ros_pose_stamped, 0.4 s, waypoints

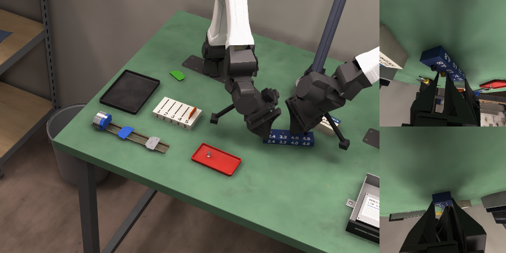R 245 -34 27, -35 62 -71, -87 -49 0, 40. L 200 37 35, -11 -63 -77, 98 -19 1, 18. Camera 1478 389 1204, -65 -35 -68, -52 85 6
right_pose: {position: {x: 0.2455, y: -0.0339, z: 0.0268}, orientation: {x: -0.798, y: 0.466, z: 0.330, w: 0.194}}
right_gripper: {position: 0.0396}
left_pose: {position: {x: 0.1997, y: 0.0371, z: 0.0350}, orientation: {x: 0.727, y: 0.596, z: -0.260, w: 0.222}}
left_gripper: {position: 0.0177}

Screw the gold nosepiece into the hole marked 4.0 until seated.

right_gripper: {position: 0.0296}
left_pose: {position: {x: 0.1968, y: 0.0366, z: 0.0349}, orientation: {x: 0.432, y: 0.832, z: -0.157, w: 0.311}}
